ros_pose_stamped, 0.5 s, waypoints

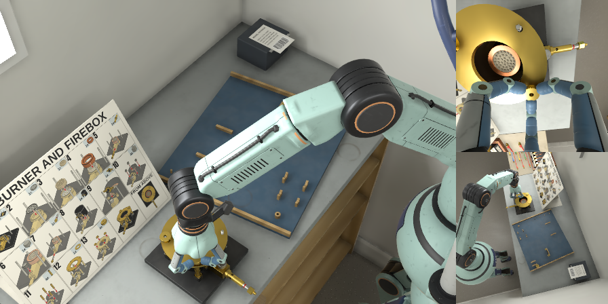R 379 467 100, 0 0 -100, -77 63 0, 19, tips 0 -19 132, 15 8 132, -15 7 132. Base. Camera -48 901 1229, 39 -49 -78, -79 -61 0
pose: {position: {x: 0.3789, y: 0.4667, z: 0.0998}, orientation: {x: -0.429, y: 0.904, z: 0.001, w: 0.001}}
gripper: {position: 0.0190}
thumb: {thumb_x: 0.0000, thumb_y: -0.0187, thumb_z: 0.1321}
index: {index_x: 0.0152, index_y: 0.0076, index_z: 0.1319}
middle: {middle_x: -0.0151, middle_y: 0.0075, middle_z: 0.1321}
base: {forward: 0.0000, left: 0.0000, turn_left: 0.000}

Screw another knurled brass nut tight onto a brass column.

pose: {position: {x: 0.3777, y: 0.4655, z: 0.1011}, orientation: {x: 0.143, y: 0.990, z: 0.001, w: 0.000}}
gripper: {position: 0.0045}
thumb: {thumb_x: 0.0000, thumb_y: -0.0134, thumb_z: 0.1291}
index: {index_x: 0.0086, index_y: 0.0041, index_z: 0.1277}
middle: {middle_x: -0.0077, middle_y: 0.0038, middle_z: 0.1270}
